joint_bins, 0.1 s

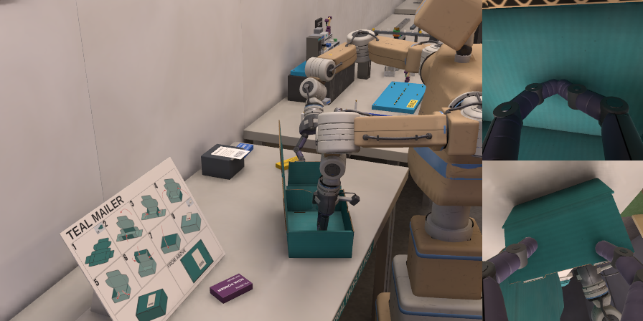R joints 94 50 -104 106 -46 22 -13, 375 -162 939, -5 63 -77, -96 18 22, 61, tips 0 -35 146, 0 43 145. L joints 91 3 -115 98 -55 -11 98, 353 38 816, 12 -17 -98, -8 98 -18, 0, tips 0 0 143, 0 -9 145. Torso joints 503. Base. Camera 353 1469 1662, 14 -91 -40, -99 -14 -3

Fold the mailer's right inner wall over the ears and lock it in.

128 128 128 128 127 128 130 127 128 128 128 128 127 128 128 128 128 128 128 128 128 0 128 128 128 128 128 128 128 128 128 128
